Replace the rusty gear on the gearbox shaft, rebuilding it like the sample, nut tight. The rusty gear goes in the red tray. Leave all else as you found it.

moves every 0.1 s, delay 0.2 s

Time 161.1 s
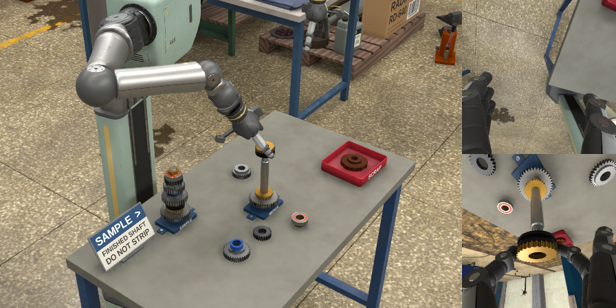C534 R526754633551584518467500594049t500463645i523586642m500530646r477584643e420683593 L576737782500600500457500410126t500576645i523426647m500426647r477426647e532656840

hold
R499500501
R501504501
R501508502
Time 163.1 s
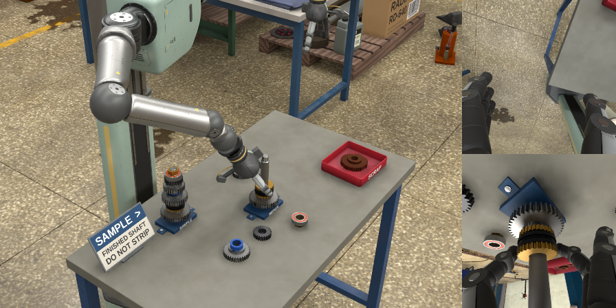C534 R526789633551584518467500594049t500463644i523586642m500530646r477584643e426695593 L576737783500600500457500410126t500576645i523426647m500426647r477426647e532656840

R499500500
hold
hold
hold
hold
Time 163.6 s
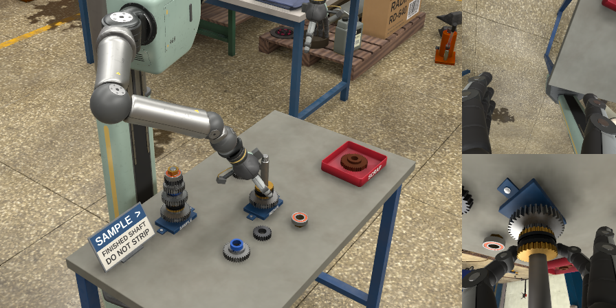C534 R526789633551584518467500594049t500463644i523587642m500530646r477584643e426695593 L576737783500600500457500410126t500576645i523426647m500426647r477426647e532656840

R500501501t500514498i500501499m500479495r500503499
R500500501500499500500t500501500i500501500m500499500r500501500
Rt500499500m500501500
R500500500r500498501
Rt500499500r500499500
R499498501500501500500t500499500m500501500r500501500e503498500
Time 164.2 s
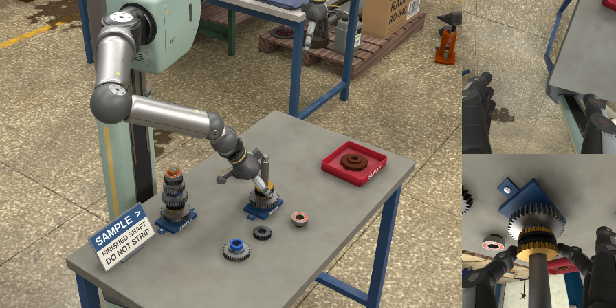C534 R526789633551584519466500594053t500462645i523586642m500532646r477585643e427695593 L576737783500600500457500410126t500576645i523426647m500426647r477426647e532656840

Rt500495500i500503498m500505500r500505497e503497500
Rt500491500i500509494m500512500r500511493
Ri500511492m500510500r500511492
Rt500496500i500509493m500506500r500509493
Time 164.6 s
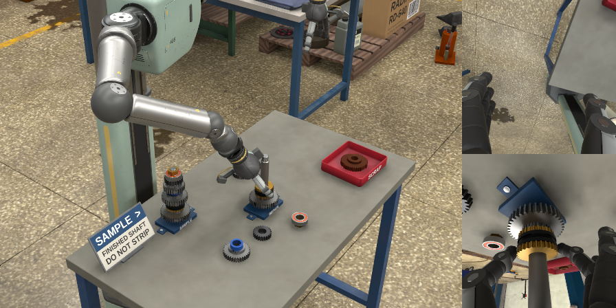C534 R526789633551584518467500594058t500459645i523588640m500535646r477586642e427695593 L576737783500600500457500410126t500576645i523426647m500426647r477426647e532656840

R499498500i500505495r500508494
R499493499t500497500i500506494m500504500r500508494
R497486496t500494500i500508493m500507500
R492481485t500491500m500510500
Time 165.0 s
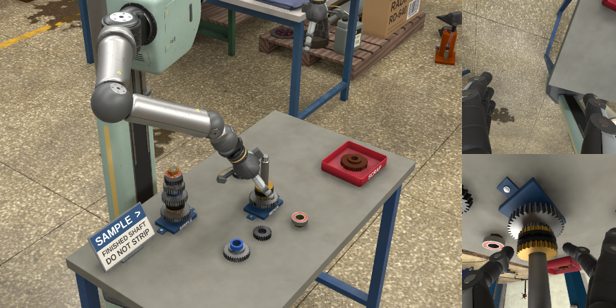C534 R526788633551584518467500594072t500453645i523596635m500543646r477600632e427694593 L576737783500600500457500410126t500576645i523426647m500426647r477426647e532656840

R487479472t500489500m500511500r500502498
R482489460t500488500i500503497m500512500
R479501454i500501499
R478510451t500495500i500501499
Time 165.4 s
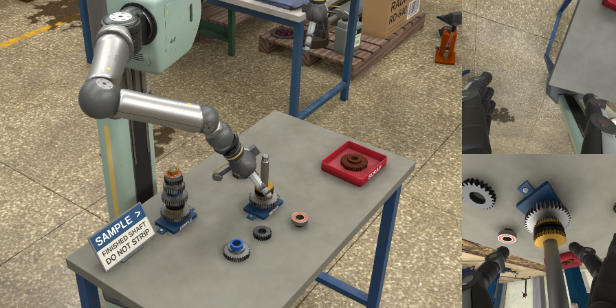C534 R521781622551584518467500594095t500443645i523602630m500555647r477601631e416691593 L576737783500600500457500410126t500576645i523426647m500426647r477426647e532656841

R479514451i500502498
R479516453
R479516455
R479516456e496499501
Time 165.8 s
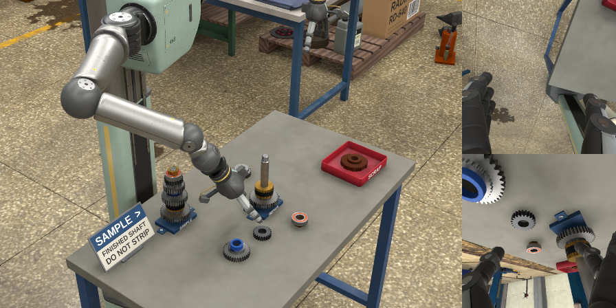C534 R512787601551584519466499594103t500439645i523601631m500560647r477601631e408692594 L576737782500600500457500410126t500576645i523426647m500426647r477426647e532656840

R482513461
R488509470
R492506483
R496502493
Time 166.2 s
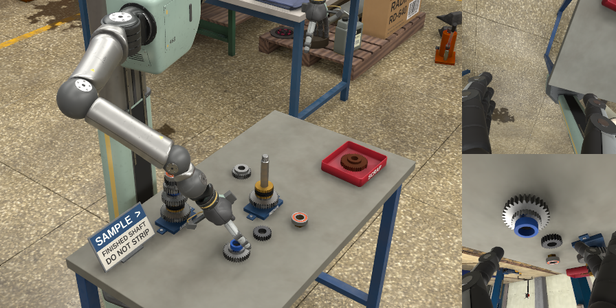C534 R505792585551584519466499594104t500438645i523601631m500560647r477601631e407692594 L576737782500600500457500410126t500576645i523426647m500426647r477426647e532656840

hold
R499499501
hold
R500500500t500503500i500502498m500498500r500502498
R500504501t500506500m500495500
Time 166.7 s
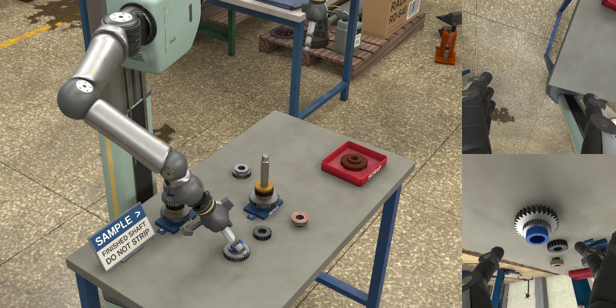C534 R504794582551584519467500594104t500438645i523601631m500560647r477601631e407693594 L576737783500600500457500410126t500576645i523426647m500426647r477426647e532656840

R499509501499499499500
R499517501m500495500
R499521500500499500500m500495500
R499518501500500500500m500495500
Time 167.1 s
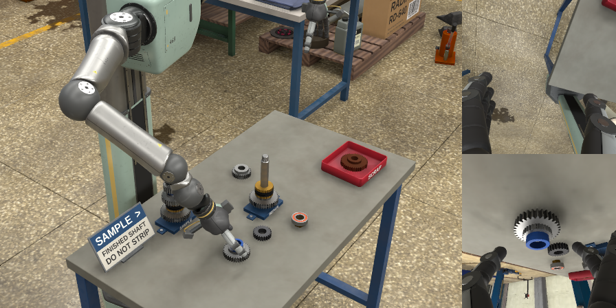C534 R504797581552584518466501594095t500443645i523600631m500556647r477600631e408693594 L576737783500600500457500410126t500576645i523426647m500426647r477426647e532656840

R499512501t500502500m500495500
R499506501t500503500m500495500
R499501501500500500500t500504500m500495500
Rt500504500m500495500
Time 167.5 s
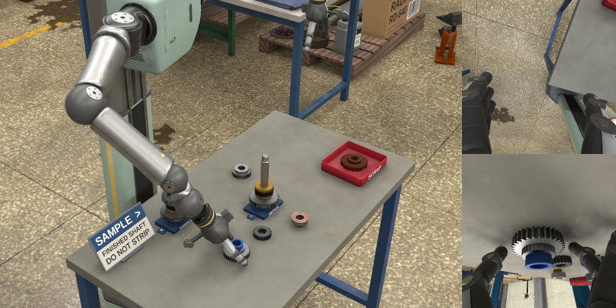C534 R504804581551584518466500594089t500444645i523600631m500550646r477600631e411696594 L576737782500600500457500410126t500576645i523426647m500426647r477426647e532656840

Rt500504500m500495500
Rt500504500m500495500
Rt500504500m500495500
Rt500504500m500495500
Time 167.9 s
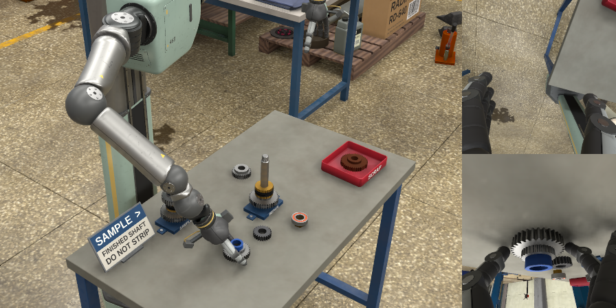C534 R504804581551584519466500594078t500448645i523600631m500544646r477600631e411696594 L576737783500600500457500410126t500576645i523426647m500426647r477426647e532656840

Rt500504500m500500501
Rt500504500m500501500
R500499500t500504500
Rt500511500i500501499m500481498r500501499
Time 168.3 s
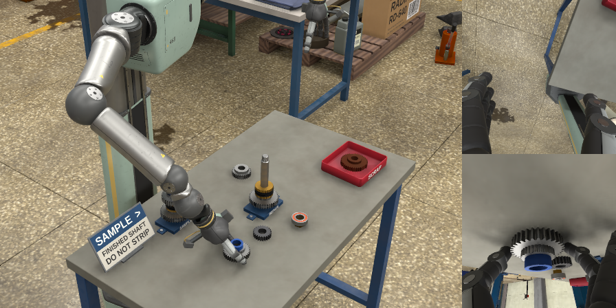C534 R504804581551584519466500594074t500452645i523600631m500544647r477600631e411696594 L576737783500600500457500410126t500576645i523426647m500426647r477426647e532656840

R499499501500501500500t500523497i500498502m500462491r500498502
R499499501t500533493i500495504m500449482r500495504
Ri500493505r500493505
Rt500535492i500493505m500450481r500493505
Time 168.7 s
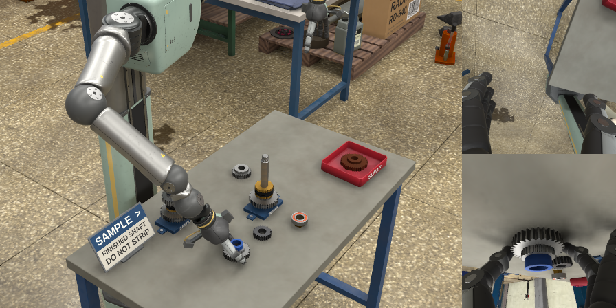C534 R504804582552584518466500594069t500454645i523599633m500541647r477599632e411696594 L576737783500600500457500410126t500576645i523426647m500426647r477426647e532656840

Ri500493505r500493505
Ri500493504r500493504
R499496500i500493504r500493504
R499491501i500493504r500494503
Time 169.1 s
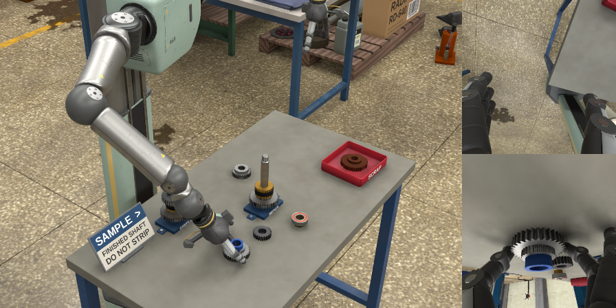C534 R504804581552584518467500594068t500455645i523592638m500541647r477591639e411696594 L576737783500600500457500410126t500576645i523426647m500426647r477426647e532656840

R501479503i500493504r500493503
R503467507i500493504r500494503
R505456514i500494503r500494503
R507452521
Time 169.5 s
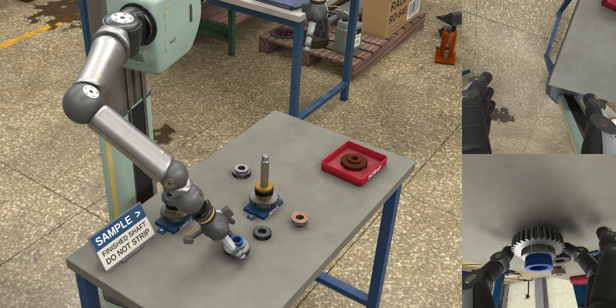C534 R505797582551584518467500594068t500455645i523584642m500541647r477581643e408694594 L576737782500600500457500410126t500576645i523426647m500426647r477426647e532656840

R510454527i500496501
R513457532
R514460534
R514461535
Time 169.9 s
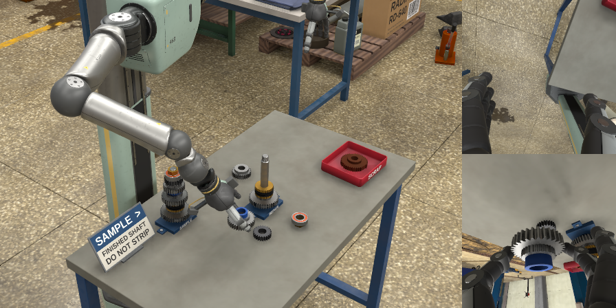C534 R509779593552584518467500594068t500455645i523578645m500541647r477578645e402690595 L576737782500600500457500410126t500576645i523426647m500426647r477426647e532656840

R514462537
R514464537e513490497 Le501499498
R514465537
R515465537
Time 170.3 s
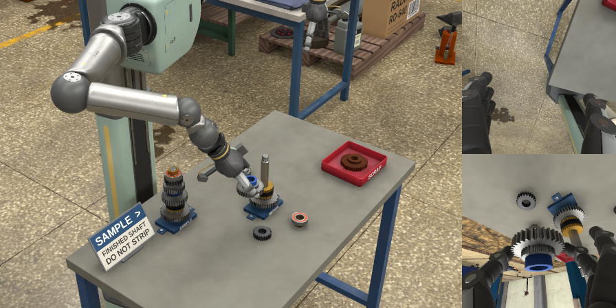C534 R515763609551584518467500594068t500455645i523578645m500540647r477578645e405687594 L576737782500600500457500410126t500576645i523426647m500426647r477426647e532656840

R515468538
R515473538
R513487534
R510502527
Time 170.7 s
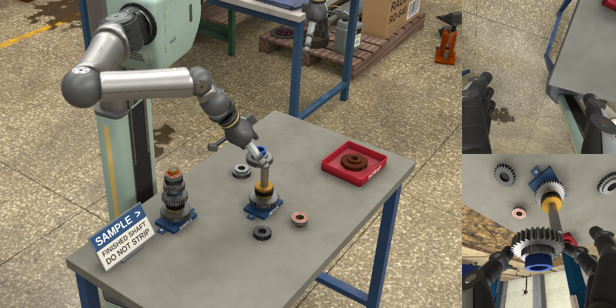C534 R521751623552584518467500594068t500455645i523578645m500540647r477578645e411684593 L576737782500600500457500410126t500576645i523426647m500426647r477426647e532656840

R505510516e516499500
R500511506e506499500
R498506501
hold
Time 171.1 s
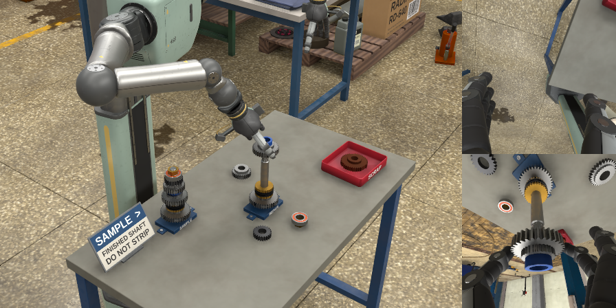C534 R526753633551584518467500594068t500455645i523578645m500540647r477578645e419682593 L576737783500600500457500410126t500576645i523426647m500426647r477426647e532656840

hold
hold
R499502500
R499506500
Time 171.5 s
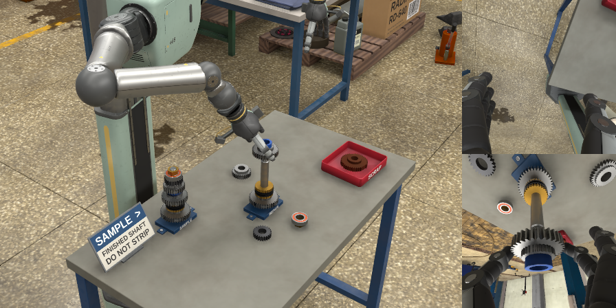C534 R525754633552584518467500594068t500455645i523578645m500540647r477578645e419683593 L576737783500600500457500410126t500576645i523426647m500426647r477426647e532656841

R498510500
R498511501
R499511501
R498513500
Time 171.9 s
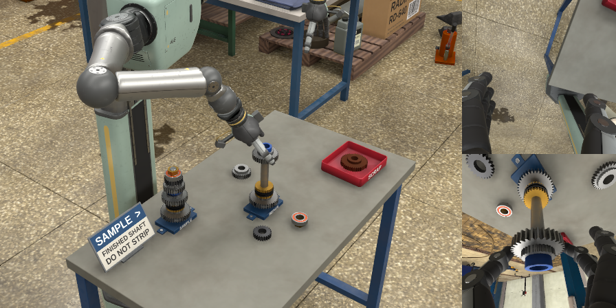C534 R525758633551584518466500594068t500455645i523578645m500540647r477578645e420684593 L576737783500600500457500410126t500576645i523426647m500426647r477426647e532656840

R499517500
R499523500
R499529500
R499534500
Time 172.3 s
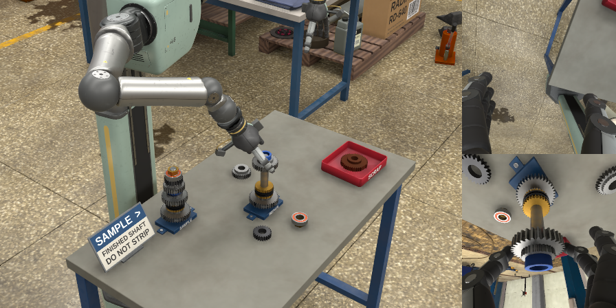C534 R526766633552584518466500594068t500455645i523578645m500540647r477578645e421686592 L576737783500600500457500410126t500576645i523426647m500426647r477426647e532656840

R499530500
R499522500
R499512500
R499506500
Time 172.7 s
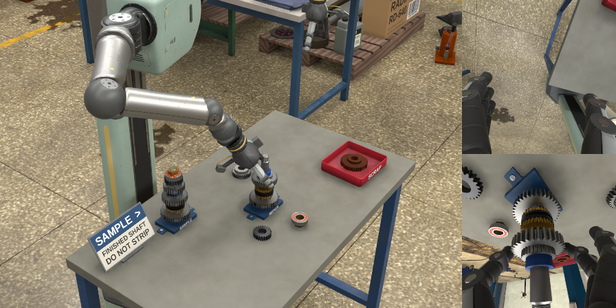C534 R526780633551584518466500594068t500455645i523578645m500541647r477578645e423691593 L576737783500600500457500410126t500576645i523426647m500426647r477426647e532656840

R499502500
R499501500
hold
hold
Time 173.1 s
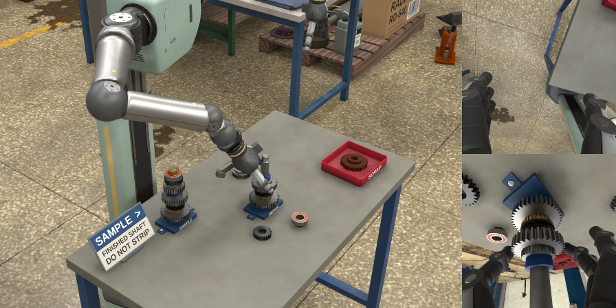C534 R526784633552584518466500594068t500455645i523578645m500541647r477578645e424693593 L576737783500600500457500410126t500576645i523426647m500426647r477426647e532656840

R499500501t500518498m500472495
Rt500501500m500500501
R499500500500499500500t500499500
R499500500m500501500
R499499501t500499500
R499498501500501500500t500499500i500502499m500500499r500502499
Rt500494500i500505498m500505499r500505498e503497500
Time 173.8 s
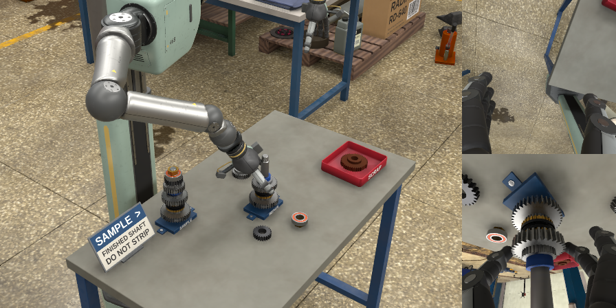C534 R526784632551584519466500594073t500453645i523578645m500544647r477578645e424693593 L576737783500600500457500410126t500576645i523426647m500426647r477426647e532656840

Rt500489500i500514493m500510499r500513493
Ri500514492m500509500r500514492
Rt500494500i500516490m500505500r500516489
R498498500t500496500i500514490m500503500r500514489
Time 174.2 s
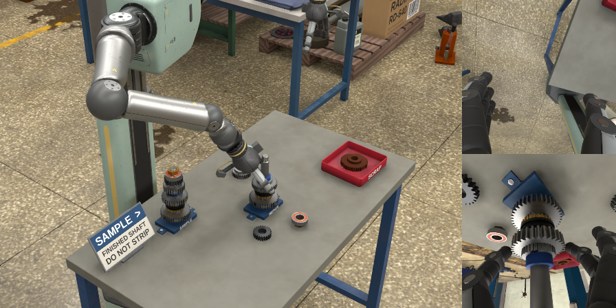C534 R526783633552584518467500594081t500449645i523583642m500547646r477583643e425692593 L576737783500600500457500410126t500576645i523426647m500426647r477426647e532656840

R498493500t500501500
R499485501t500501500m500498500
R499473501t500503499m500501500r500503498
R499460501
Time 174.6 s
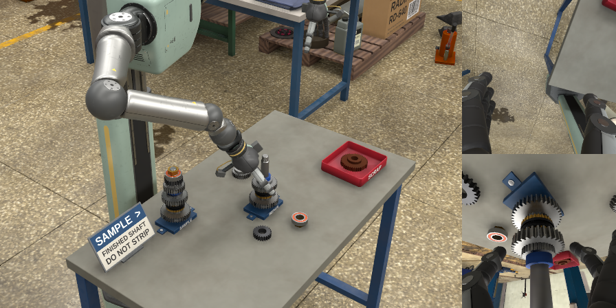C534 R525782632552584518467500594094t500442645i523601631m500553646r477600631e424692593 L576737783500600500457500410126t500576645i523426647m500426647r477426647e532656840

R498453503499499501500m500501500
R497450507498498503500
R495454517497495506500e516477501
R492464527496492510500e527474501
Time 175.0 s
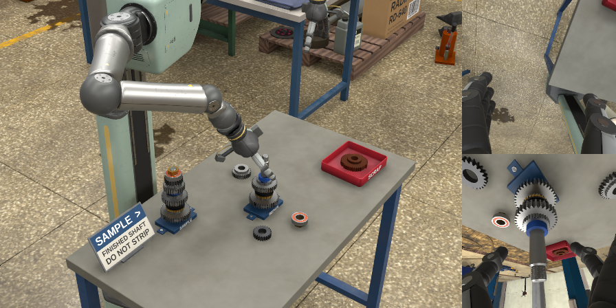C534 R525767633551584518466500594091t500445645i523602630m500553647r477603628e421687592 L576737783500600500457500410126t500576645i523426647m500426647r477426647e532656840

R489481534495490512500e539477505
R488497538494490513500e547481508
R487509540493489513500
R487516539492489513500
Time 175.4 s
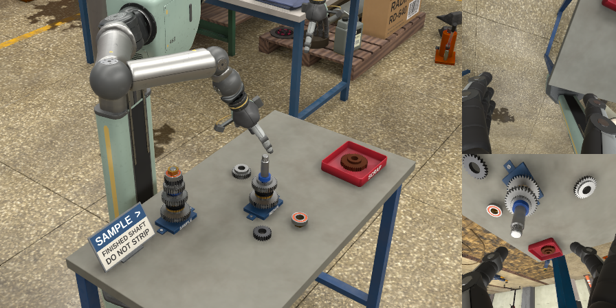C534 R521752646536592518455501589091t500445644i523602630m500553647r477603629e436676594 L576737783500600500457500410126t500576645i523426647m500426647r477426647e532656840

R487523539492489513500
R487529538492489512500
R488536535493490510500
R490541531493492509500e553514530
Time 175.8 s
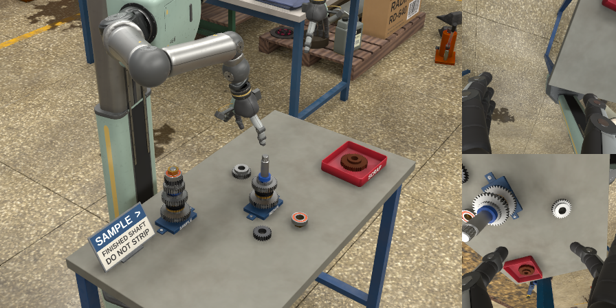C534 R516761662515598510441501580091t500445644i523602630m500553647r477603629e461673603 L576737783500600500457500410126t500576645i523426647m500426647r477426647e532656840

R491544524494494507500e543519527
R493547517496495505500e532525522
R495546510498497503500
R497542505499498501500
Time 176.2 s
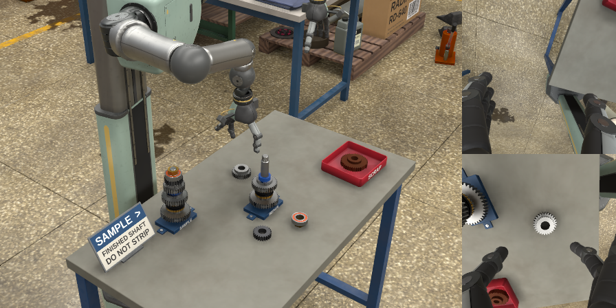C534 R512779674502600501432501573091t500445644i523602630m500553647r477603629e480682615 L576737783500600500457500410126t500576645i523426647m500426647r477426647e532656840

R497532502
R498518500
R499507500
hold
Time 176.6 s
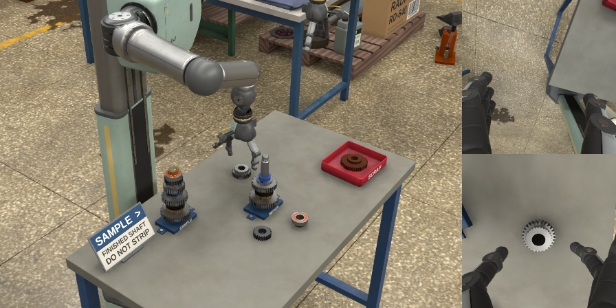C534 R511795676500600500430500571091t500445644i523602630m500553647r477603629e483691618 L576737783500600500457500410126t500576645i523426647m500426647r477426647e532656841

hold
hold
hold
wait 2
R498499499
